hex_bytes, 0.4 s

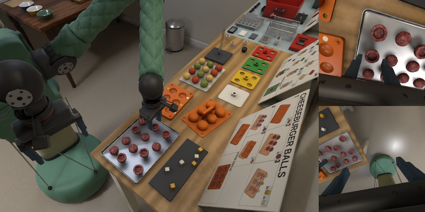R -265 440 263, 0 100 0, -76 0 -65, 110. L -46 667 495, 0 100 0, -61 0 -79, 46. Base. Camera 1579, -3 75 66, 100 4 0

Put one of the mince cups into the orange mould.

8008008008008008000007F880A88E80981680095D800800800
